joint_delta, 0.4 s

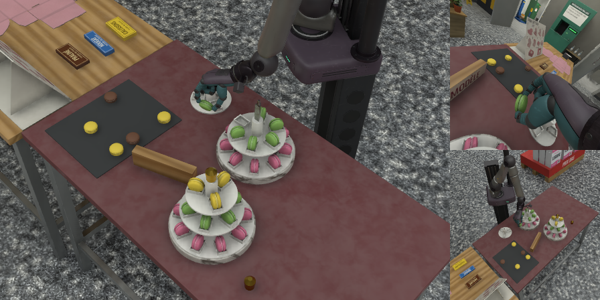R joints -58 32 -14 129 93 -40 -14, 424 165 144, 27 1 -96, 79 -57 21, 23, tips 15 21 124, 15 72 125, 7 45 63, -10 43 56, -22 42 51. Torso joints 752. Base. Camera 665 1454 1439, -15 -64 -75, -98 22 1

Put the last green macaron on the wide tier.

R413486555572496454828484t501512497i501488498m500499501r500500500l501499501 B500500500
